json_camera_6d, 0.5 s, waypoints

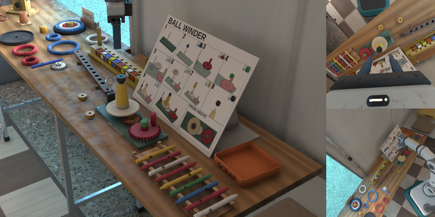R -132 -195 1269, -1 86 52, -11 -51 85, 50. Base. Camera 745, 0 -86 -51
{"arm": {"position": [-0.132, -0.195, 1.269], "rotation": [-0.994, 0.046, -0.098, -0.108, -0.513, 0.851], "gripper": 0.050}, "base": [0.000, 0.000, 0.000]}

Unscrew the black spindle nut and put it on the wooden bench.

{"arm": {"position": [-0.131, -0.131, 1.307], "rotation": [-0.996, 0.037, -0.083, -0.090, -0.514, 0.853], "gripper": 0.050}, "base": [0.000, 0.000, 0.000]}
